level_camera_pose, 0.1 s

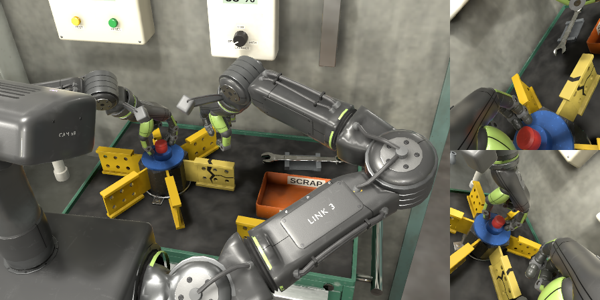R -52 599 797, 0 100 1, -44 -1 90, 14, tips 17 26 106, 17 68 108, 6 44 74, -10 40 66, -21 39 59. L -193 677 898, 0 100 1, -70 1 -72, 42, tips 15 -19 124, 24 -75 125, 6 -75 125, -10 -40 66, -21 -39 60. Base. Camera 1762, -4 62 79, 100 6 0
R487650449500600501456499590014t500500500i500500500m500500500r500500500l500500500 L452669475500600501430501428042t500500500i500500500m500500500r500500500l500500500 B500500500

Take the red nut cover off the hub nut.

R487650449500600501456499590015 L452669475500600501430501428032t500495500i500505500m500504500l501500500
